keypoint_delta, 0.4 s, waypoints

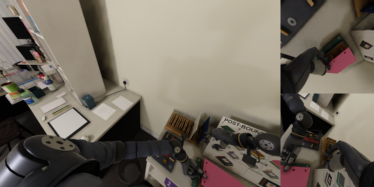R 387 540 216, 0 100 0, -56 0 83, 16, tips 15 31 124, 23 62 125, 7 63 126, -10 40 66, -21 39 59. L 344 668 105, 78 6 -62, 4 -100 -4, 0, tips 15 -41 124, 23 -53 125, 6 -51 125, -10 -43 56, -22 -42 51. Base. Camera 739, 0 64 77, 100 0 0

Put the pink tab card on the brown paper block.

R500500500t500500500i500500500m500500500r500500500l500500500 L501500497500502502501502503t500484493i498509497m500508495r500500500l500500500
